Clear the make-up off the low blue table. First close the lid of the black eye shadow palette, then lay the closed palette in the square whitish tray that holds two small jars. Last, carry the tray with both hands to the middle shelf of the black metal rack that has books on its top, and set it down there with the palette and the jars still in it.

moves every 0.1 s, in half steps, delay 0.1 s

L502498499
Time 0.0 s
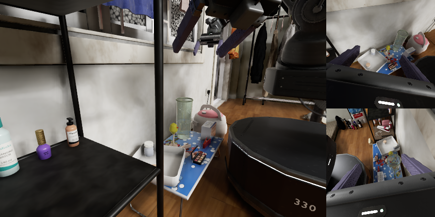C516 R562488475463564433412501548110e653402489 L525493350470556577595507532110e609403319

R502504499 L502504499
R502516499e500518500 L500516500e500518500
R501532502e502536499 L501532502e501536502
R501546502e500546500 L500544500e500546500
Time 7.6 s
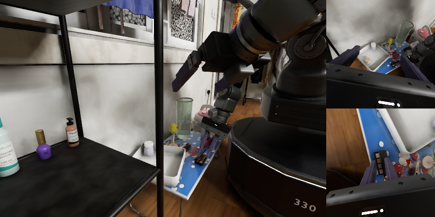C516 R546592396467593484419480554027e599455436 L525515350470556577595507532110e609425319

R507506496484498496500
R506514498491500498500
R502518499
R500518500
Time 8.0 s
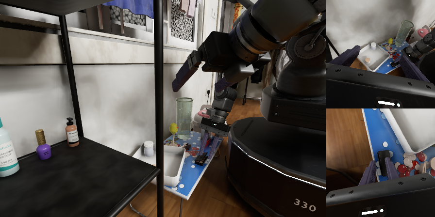C516 R547595396469592476418486555027e597460445 L525515350470556577595507532110e609425319

R500516500
R501520502
R501520502
hold
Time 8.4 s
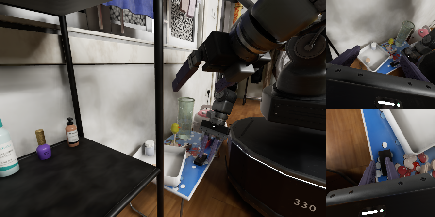C516 R547596395468592476418485555027e596462446 L525515350470556577595507532110e609425319

hold
hold
hold
hold
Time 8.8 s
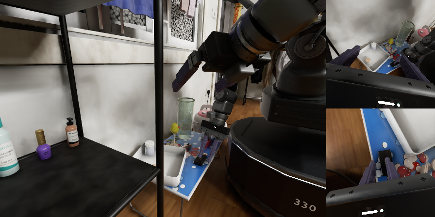C516 R547596395468592477418485555027e596462446 L525515350470556577595507532110e609425319

hold
R503502503
R503492503499500498534
R499482502496500499500
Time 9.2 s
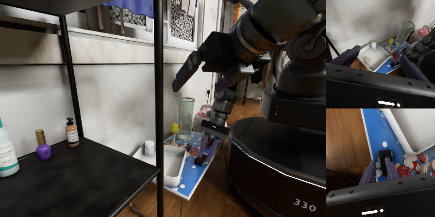C516 R547596395468592476418486555027e596461446 L525515350470556577595507532110e609425319

R495478504492500500500
R489486505484500500500
R485494504475500501500
R485498504471500502500
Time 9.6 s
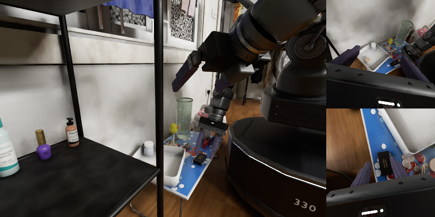C516 R545593396468589466418492556060e597463457 L525515350470556577595507532110e609425319

R485500504474498503500
R487508504480498502500
R491514505488500501500
R496518501
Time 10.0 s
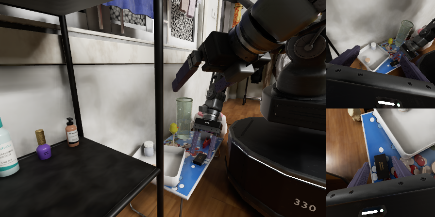C516 R542595397468582453417499556061e598473470 L525515350470556577595507532110e609425319

R498520501
R500512500
R501504502
hold
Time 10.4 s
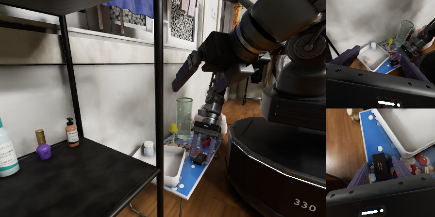C516 R542597397467582453417500556061e598476471 L525515350470556577595507532110e609425319

R502498499500500500468
hold
hold
hold
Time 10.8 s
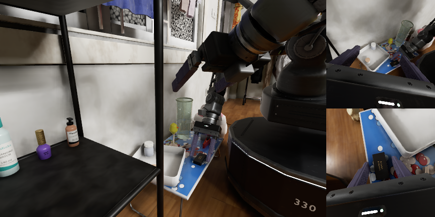C516 R542597397467582453417500556061e598476471 L525515350470556577595507532110e609425319

hold
hold
hold
hold
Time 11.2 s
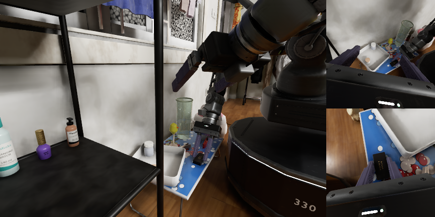C516 R542597397467582453417500556034e598476471 L525515350470556577595507532110e609425319

R500500500500500500491
hold
hold
R498484501500502500500
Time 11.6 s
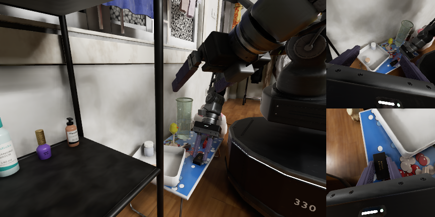C516 R542597397467582453417500556034e598476471 L525515350470556577595507532110e609425319

R494464500500506500500
R481448497500510500500
R465440495500514500500
R440446492500524500500
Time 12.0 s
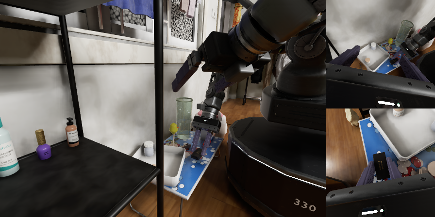C516 R538588397464582455422500562034e598467467 L525515350470556577595507532110e609425319

R414462491500534500500
R401482488500536500500
R397500488501534502500
R403512486501530502500e499526342
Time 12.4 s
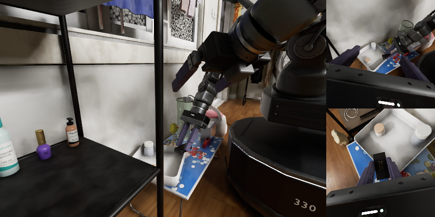C516 R518584394455582465440501580033e596462443 L525515350470556577595507532110e609425319

R418522488501524502500e503554370
R446536492501516502500e501564429
R472546495e496564470
R487540499501504502500
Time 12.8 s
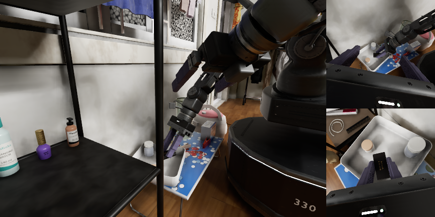C516 R505591392451582471450500587033e596474423 L525515350470556577595507532110e609425319

R496530501
R499522502
R501518504
R501510502
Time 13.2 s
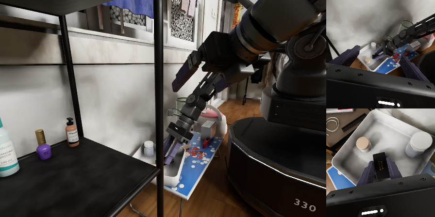C516 R504596392450582472451500587033e596480424 L525515350470556577595507532110e609425319

hold
hold
R502500501500500500516
hold
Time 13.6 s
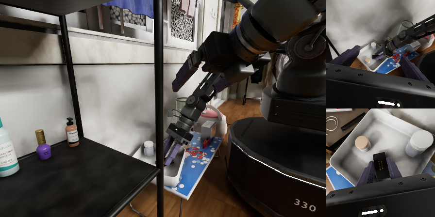C516 R504597392450582472451500587033e596480423 L525515350470556577595507532110e609425319

hold
hold
hold
hold
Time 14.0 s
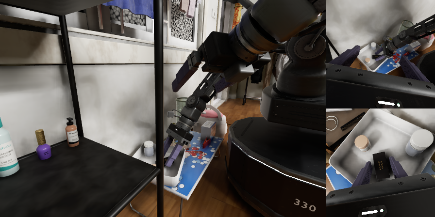C516 R504597392450582472451500587049e596480424 L525515350470556577595507532110e609425319

R500498500
hold
hold
hold
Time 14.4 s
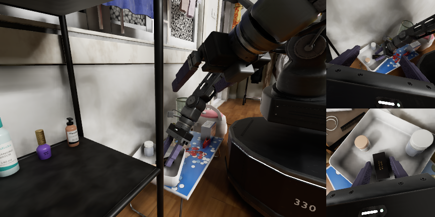C516 R504597392450582472451500587049e596480423 L525515350470556577595507532110e609425319

hold
R500496500
hold
hold
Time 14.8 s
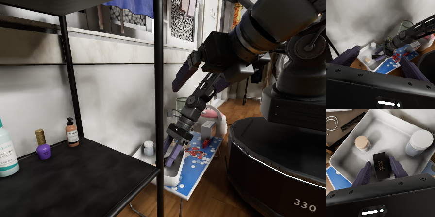C516 R504597392450582472451500587049e596480423 L525515350470556577595507532110e609425319

hold
R505484503
R512468505
R519454507
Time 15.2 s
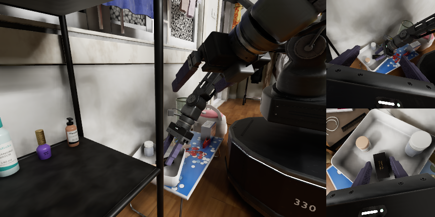C516 R505593393450582472451500587049e596476425 L525515350470556577595507532110e609425319

R524450506500496500495
R526462503500484500500
R524480497501472498490
R524492495501466498500
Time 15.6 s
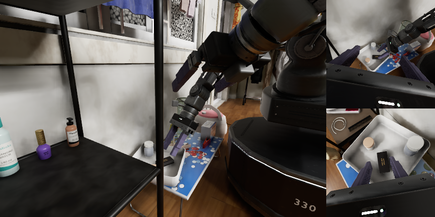C516 R510586393454582467441500581049e596467430 L525515350470556577595507532110e609425319

R523494493502464499485
R526496495502464499500
R527496492501466498495
R526498495501466498500
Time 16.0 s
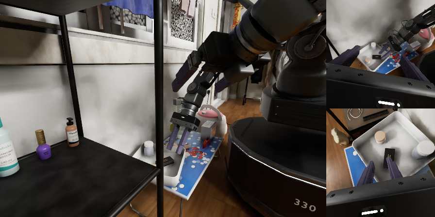C516 R515585392465583457422499563030e596466432 L525515350470556577595507532110e609425319

R527500494501464498495
R527498494502464499500
R526498497502466499497
R522498496499472498500
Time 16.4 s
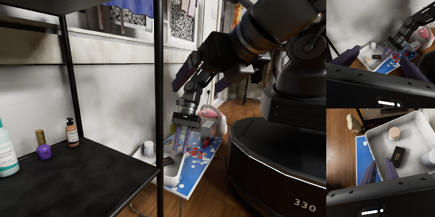C516 R521585391478584451408499540022e595468433 L525515350470556577595507532110e609425319

R518498497499478498500
R510498497500488500500
hold
hold
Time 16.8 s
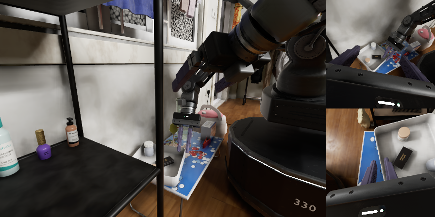C516 R524585390483584449405500530022e595469434 L525515350470556577595507532110e609425319

hold
R499508498
R498518494
R498524492
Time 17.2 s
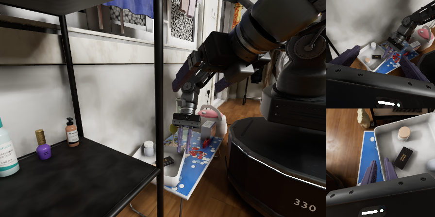C516 R523587389484584449405500530022e595471433 L525515350470556577595507532110e609425319

R497526490
R497528490
R497526490
R498524492
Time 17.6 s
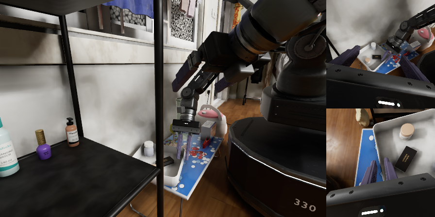C516 R523593387484584449405500530022e594477432 L525515350470556577595507532110e609425319

R498518494
R499510498
hold
hold
